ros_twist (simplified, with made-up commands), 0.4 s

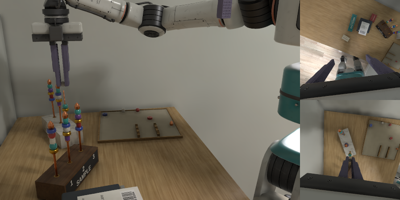R 418 -622 196, 0 0 -100, -85 53 0, 11. L 369 -51 403, 0 0 -100, 0 -100 0, 128. Base. Camera 770 158 416, -63 -71 -32, -75 66 0

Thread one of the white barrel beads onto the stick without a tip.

right_twist: {linear: {x: 0.002, y: 0.002, z: -0.022}, angular: {x: 0.00, y: 0.00, z: 0.00}}
right_gripper: {position: 0.008}
left_twist: {linear: {x: 0.000, y: 0.000, z: 0.000}, angular: {x: 0.00, y: 0.00, z: 0.00}}
left_gripper: {position: 0.128}
cmd_vel: {linear: {x: 0.000, y: 0.000}, angular: {z: 0.000}}
